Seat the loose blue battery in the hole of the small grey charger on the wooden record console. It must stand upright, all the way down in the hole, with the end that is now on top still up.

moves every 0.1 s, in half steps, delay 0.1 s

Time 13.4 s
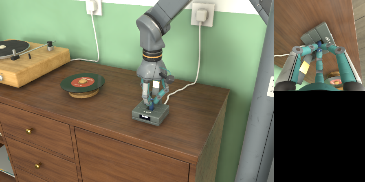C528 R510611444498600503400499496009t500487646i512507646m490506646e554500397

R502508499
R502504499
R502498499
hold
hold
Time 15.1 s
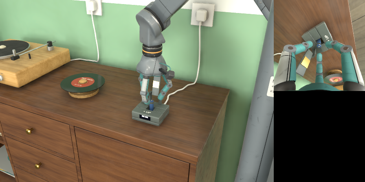C528 R510603443498600503400498496056t500462646i531518647m470518646e556496394

R489404474
R484416465
R480434462
R486462471
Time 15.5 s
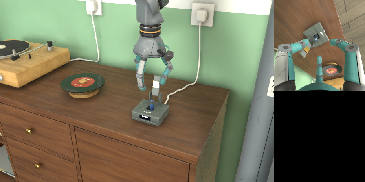C528 R507588438498600504400498496066t500459646i536520646m464520646e559491387

R495482485
hold
hold
hold
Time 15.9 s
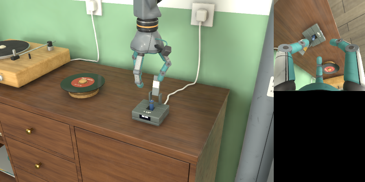C528 R506586436498600503400499496066t500459646i536520646m464520646e560490386

hold
hold
hold
hold
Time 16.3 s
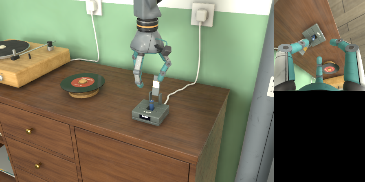C528 R506586436498600503400499496066t500459646i536520646m464520646e560490386

hold
hold
hold
hold
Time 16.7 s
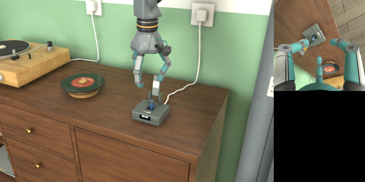C528 R506586436498600503400499496066t500459646i536520646m464520646e560490386

done
